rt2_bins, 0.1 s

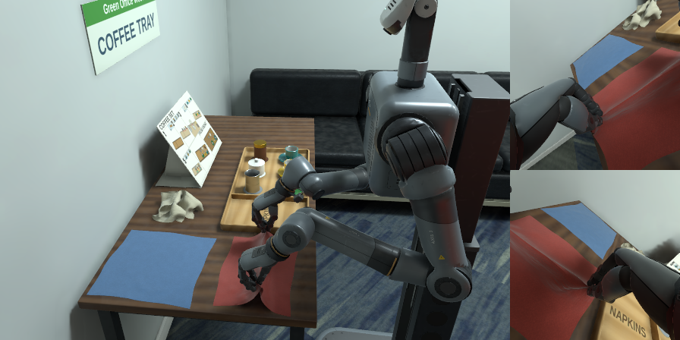R 410 -20 74, -1 4 -100, 100 8 0, 0, tips 16 37 124, 24 51 125, 6 52 125, -13 48 121. L 403 212 75, 0 -6 -100, -100 2 0, 0, tips 17 -38 123, 24 -51 125, 6 -52 124, -13 -48 121. Base. Camera 260 1018 868, 15 -86 -49, -99 -16 -2

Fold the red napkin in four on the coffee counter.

0 128 128 134 128 128 128 255 128 128 128 128 128 128 128 128 128 128 128 128 128 128 134 128 128 128 255 128 128 128 128 128 128 128 128 128 128 128 128 128 128 128
